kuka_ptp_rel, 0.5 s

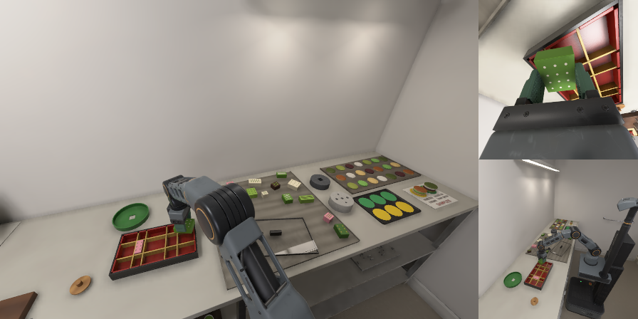R joints -21 43 77 0 61 -47, 573 198 89, 0 0 -100, -93 37 0, 54. Torso joints 490. Base. Head -18 31. Camera 25 138 691, 81 -27 -51, -31 -95 0

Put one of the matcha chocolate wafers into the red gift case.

PTP_REL {A1 -10.11, A2 7.49, A3 -12.37, A4 -0.10, A5 4.66, A6 -6.83}
GRIP(51.9)
